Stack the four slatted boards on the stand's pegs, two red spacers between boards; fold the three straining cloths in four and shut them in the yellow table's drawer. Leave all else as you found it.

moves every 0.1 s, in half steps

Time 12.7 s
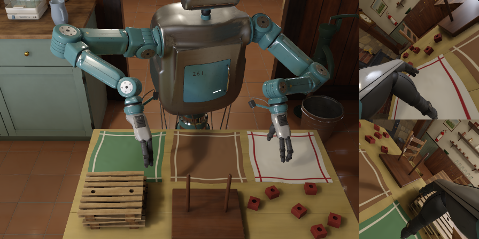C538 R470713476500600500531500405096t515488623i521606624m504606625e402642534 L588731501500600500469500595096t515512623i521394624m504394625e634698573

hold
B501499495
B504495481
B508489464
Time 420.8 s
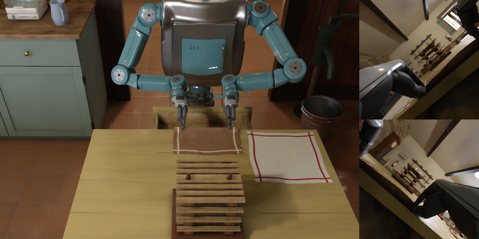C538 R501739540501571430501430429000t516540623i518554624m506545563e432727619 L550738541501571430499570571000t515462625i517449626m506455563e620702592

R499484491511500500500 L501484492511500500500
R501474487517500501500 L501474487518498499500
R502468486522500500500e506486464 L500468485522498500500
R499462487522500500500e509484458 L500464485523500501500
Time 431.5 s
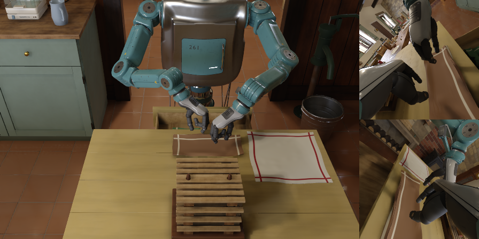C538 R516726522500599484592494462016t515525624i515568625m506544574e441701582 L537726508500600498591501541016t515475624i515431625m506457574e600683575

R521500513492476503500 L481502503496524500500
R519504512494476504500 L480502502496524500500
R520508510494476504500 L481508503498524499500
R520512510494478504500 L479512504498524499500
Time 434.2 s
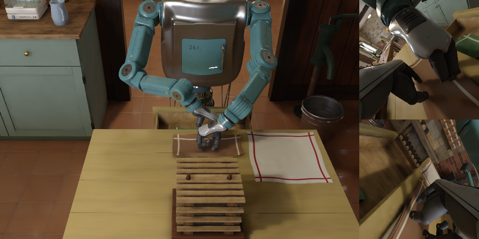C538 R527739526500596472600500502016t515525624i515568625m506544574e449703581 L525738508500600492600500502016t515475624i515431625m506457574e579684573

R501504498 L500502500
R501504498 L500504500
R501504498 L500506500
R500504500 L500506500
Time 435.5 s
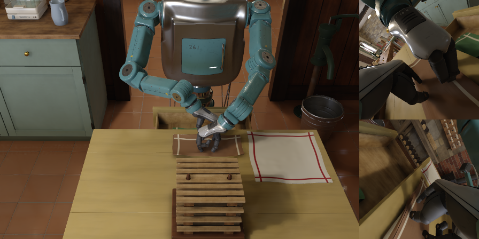C538 R527740525501596472600500502016t515525625i515568626m506544574e449703581 L525740508500600492600500502016t515475624i515432625m506457574e578684573

hold
Li500499501
Ri500501500 Lt501500501
Rt501499500
L503506499t501499500
R500506500t500507500i500494500 Lt500494500i500505500
Rt500506500 Lt500493500i500506500
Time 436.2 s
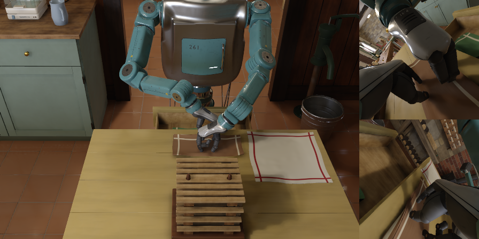C538 R527740525500596472600500502015t515526625i515568626m506544574e449703581 L525740508500600492600500502015t515474625i515433626m506457574e578684573

Rt500507500i500493500 Li500507500
Rt501507499i501493499 L503506499t500494500i501507500
R498504499t501507499i501492499 Lt500494499i501507499
Rt501506499i501492499 Lt500494499i501508499
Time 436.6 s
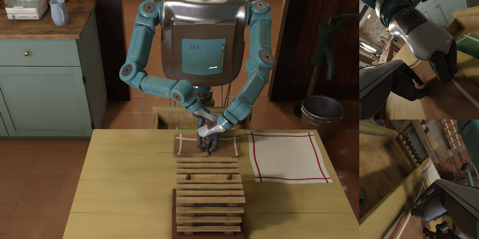C538 R527740525501596472600500502004t514533625i515560626m506544574e449703581 L525740508500600492600500502004t515467625i515440626m506457574e578684573

R498506499t501505500i501494500 Lt500494499i501507499
Ri501495500 Li501506500
Rt500504500i501494500 Lt500496500i500502499
Rt500505500i501493499 L503506499t500495500
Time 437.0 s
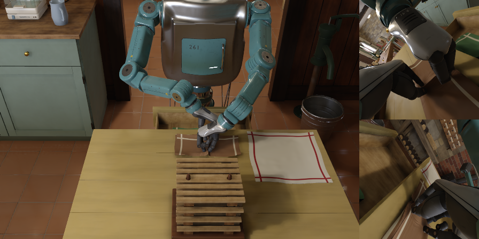C538 R527739525501596472600500502000t515537625i516556627m506544574e449703581 L525739508500600492600500502000t515464625i516443627m506457574e578684573

Rt500506500i501492498
Rt501507500i501494499 Lt500497499i501505499
Rt501506498i501493498 Lt501490496i502512496m500500498
R500506500t502513495i503486495m500500498 Lt501484493i503519493m500500497
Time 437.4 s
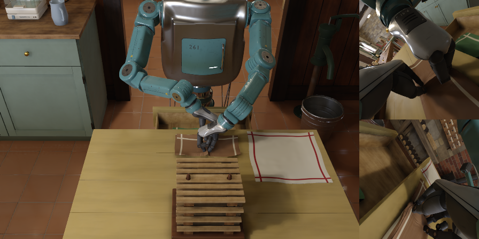C538 R527739525501596472600500502000t514539626i516554626m506544574e449703581 L525739508500600492600500502000t515461624i516444626m506457574e578684573

Rt503520492i504479492m500500497 L503504499t502482493i504520492m500500497
Rt503523491i504478491m500500497 L504504500m500500497
Ri504479491m500500497 L503506499m500500497
Rm500500497 L503506499m500500497
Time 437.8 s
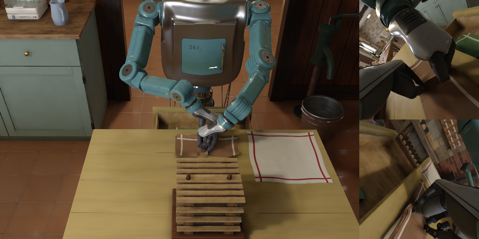C538 R527740525501596472600500502000t514538625i517552626m506544571e449703581 L525739508500600492600500502000t516460624i516445625m506456570e578684573

Rm500500497 Lm500500497
Rm500500497 Lm500500497
Rm500500497 Lm500500497
Rm500500497 Lm500500497
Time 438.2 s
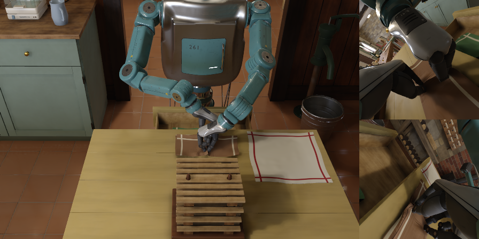C538 R527740525501596472600500502000t514539625i516552626m506544567e449703581 L525739508500600492600500502000t516460624i516445625m507456566e578684573

Rm500500497 Lm500500497
R498502499m500500497 L503504499m500499498
R498498499502500501500m500501498 L503500499
R500492500m500501498 L504492500m500499499
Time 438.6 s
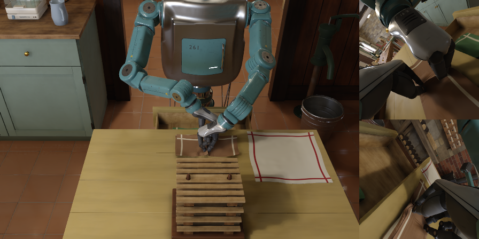C538 R527739525500596472600500502000t514539625i516552626m506544564e449703581 L525739508500600492600500502000t516460624i516445625m507455563e578684573

R501484503 L504486500
R499480502 L502480501
R497480501 L500478500
R499480502 L501480498
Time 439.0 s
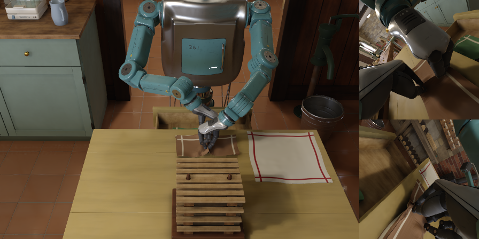C538 R526736525500596472600500502000t514539625i516552626m506545562e449702580 L525735508500600492600500502000t516460624i516446625m507455563e580683573

R500480500502500501500 L501482498
R500484500 L500484500
R500488500 L500488500
R500492500 L500494500
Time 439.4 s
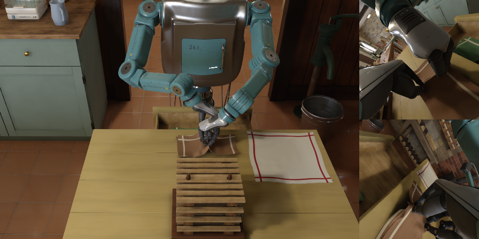C538 R526732525500596473600501502000t514539625i516552626m506545562e449700579 L526732508500600492600500502000t516460624i516446625m507455563e581682572

hold
L500500500498500499500
hold
hold
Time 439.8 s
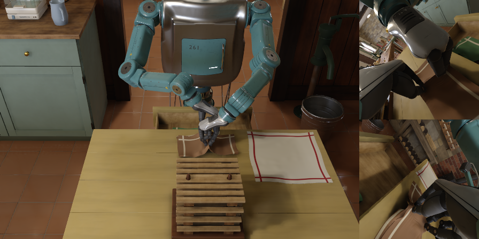C538 R526731525500596473600501502000t514539625i516552626m506545562e449700579 L526732508501600491600499502000t516460624i516446625m507455563e582682572

hold
R499494502 L500492500
R497486501 L500484500
R497476501 L502474501
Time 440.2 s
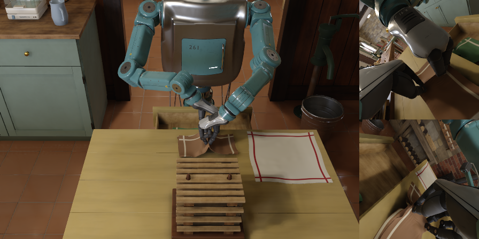C538 R526729526500596473600501502000t514539625i516552626m506545562e449699579 L526729508501600491600499502000t516460624i516446625m507455563e582681572

R498470499 L502468501
R498466499 L502466501502502501500
R497468501 L499466502
R499468502 L499466502
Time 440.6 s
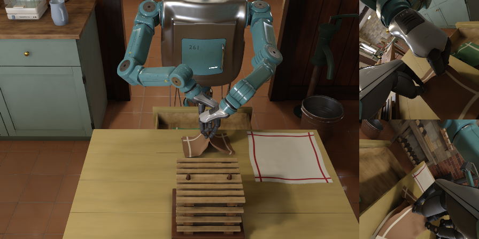C538 R526722526500596473600500502000t514539625i516552626m506545562e448697577 L526722508500600492600500501000t516460624i516446625m507455563e583678571

R499468502 L501466503
R499468502 L501468503
R499468502 L501468503499500502500
R500468504 L502466505
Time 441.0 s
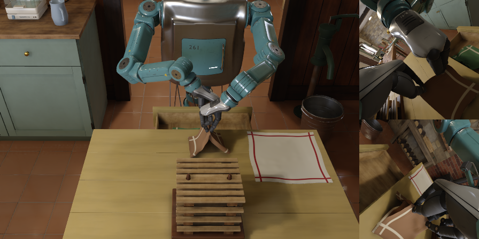C538 R525715526500596473600501502000t514539625i516552626m506545562e448693576 L526715509500600491600501501000t516460624i516446625m507455563e585676571

R503466508 L504466506
R505464513 L506466511
R506464518 L506464518
R509466521 L508466523e532488500
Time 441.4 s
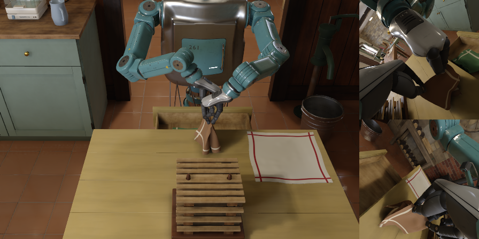C538 R527707529500596473600501502000t514539625i516552626m506545562e448690574 L527707512499600491600501501000t516460624i516446625m507455563e589674571

R510470524 L509470525
R511480526 L511480526
R512488529 L511490526
R514494529 L514496529
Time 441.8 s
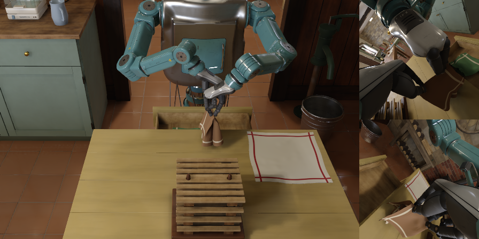C538 R529704534500596473600501502000t514539625i516552626m506545562e449689574 L529703517500600491600501501000t516460624i516446625m507455563e596673572

R517498533 L517498533
R520500536500500500500 L520498536500500500500
R521500539498500499500 L521498539
R522500541 L524498542500500500500
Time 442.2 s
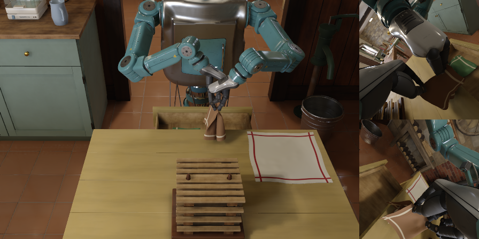C538 R533703542500596472600500501000t514539625i516552626m506545562e450690574 L533703525500600490600500501000t516460624i516445625m507455563e605676574

R525500545498500499500 L525500545
R528498548497500501500 L528500548500500500500
R531498552497500501500 L530500549498500499500
R532500552496500500500 L531500552
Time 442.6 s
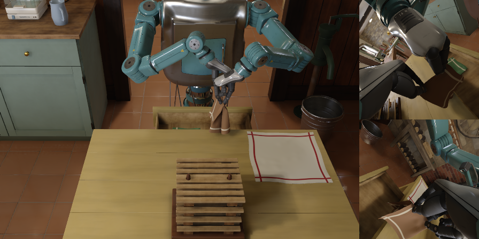C538 R540703554500595470600501501000t514539625i516552626m506545562e454691574 L540702536500599489600500502000t516460624i516445625m507455563e615679579

R531500552 L531500550
R524500540498500499500 L524500540500502500500
R516500528 L516500528
R507500514 L507500514500500500500
